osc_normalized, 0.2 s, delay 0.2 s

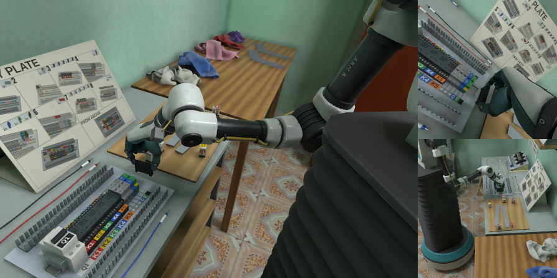R 434 -353 853, 0 0 -100, 86 -51 -1, 28, tips 15 16 124, 14 74 126, 7 45 63, -10 43 56, -22 42 51. Base. Camera 437 194 1322, -25 -78 -57, -97 22 11

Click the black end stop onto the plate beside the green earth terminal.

[0.027, 0.014, -0.026, 0.001, 0.005, -0.029, 0.74, 0.000, 0.000, 0.000, 0.000, 0.000, 0.000, 0.000, 0.000, 0.000, 0.000, 0.000, 0.000, 0.000, 0.000, 0.000, 0.000, 0.000, 0.000]
